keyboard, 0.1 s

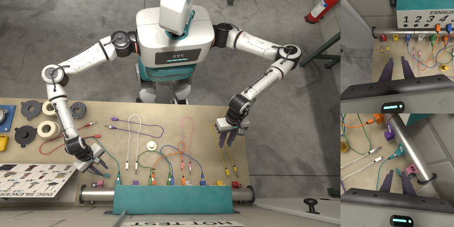R -242 1099 63, 24 92 -31, -64 -9 -77, 29. L 344 933 174, 7 90 -42, -99 0 -16, 29. Base. Camera 1214, 9 94 32, 100 -9 0

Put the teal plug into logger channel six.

R> a6 f1 q4 j1
